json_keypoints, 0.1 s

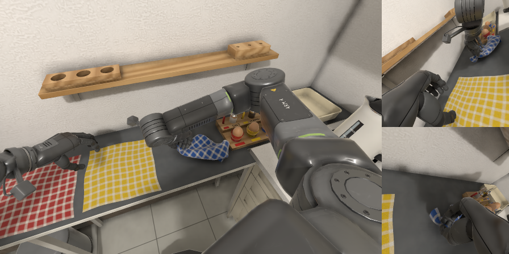R 420 -226 63, 0 0 -100, 48 -88 0, 0, tips 16 44 122, 20 58 124, 5 57 125, -13 54 121, -28 56 109. L 482 43 140, 14 -31 -94, -40 85 -34, 47, tips 15 -16 124, 21 -77 125, 4 -78 125, -13 -78 122, -27 -81 109. Base. Head -34 46. Camera 59 -46 580, 57 -39 -72, -57 -82 0
{"right": {"points": [420.2, -226.0, 183.4, 415.3, -217.5, 63.4, 424.8, -235.0, 63.4], "thumb": [15.5, 43.6, 121.9], "index": [20.2, 57.8, 124.1], "middle": [4.5, 56.6, 124.5], "ring": [-12.7, 53.8, 121.4], "little": [-27.9, 55.9, 109.1]}, "left": {"points": [464.9, 80.5, 252.9, 468.5, 71.8, 128.8, 495.1, 15.2, 151.3], "thumb": [14.7, -16.0, 124.3], "index": [20.9, -77.4, 125.1], "middle": [3.8, -77.6, 125.1], "ring": [-12.7, -78.1, 121.9], "little": [-27.3, -80.7, 109.5]}, "base": [0.0, 0.0, 0.000], "head": [-0.601, 0.800]}

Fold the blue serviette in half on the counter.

{"right": {"points": [424.6, -208.8, 167.3, 419.7, -200.2, 47.3, 429.0, -217.9, 47.3], "thumb": [16.3, 52.4, 118.3], "index": [20.1, 52.9, 122.4], "middle": [4.7, 53.0, 122.9], "ring": [-12.7, 53.7, 121.4]}, "left": {"points": [464.9, 80.5, 253.0, 468.6, 71.8, 128.8, 495.2, 15.2, 151.4], "thumb": [14.8, -16.8, 124.3], "index": [20.9, -78.2, 125.0], "middle": [3.9, -77.6, 125.1], "little": [-27.0, -80.6, 108.7]}, "base": [0.0, 0.1, 0.000], "head": [-0.603, 0.797]}
